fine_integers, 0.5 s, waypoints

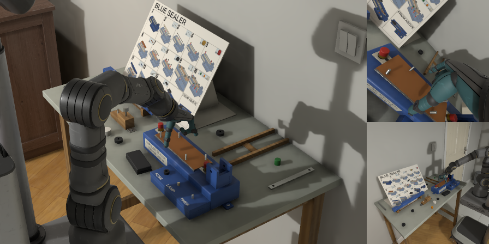R 407 181 89, 0 0 -100, 100 1 0, 60, tips 12 -10 103, 13 88 104, 5 37 64. Base. Camera -329 -973 1018, 46 71 -54, 84 -54 0
40699,18146,8899,-22079,-22296,1,6005,1234,-993,10306,1311,8848,10397,530,3695,6432,0,0,0

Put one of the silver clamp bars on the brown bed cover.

43140,17405,9491,-23273,-21079,70,6082,1250,-1049,10285,1299,8883,10383,541,3672,6318,2,0,1
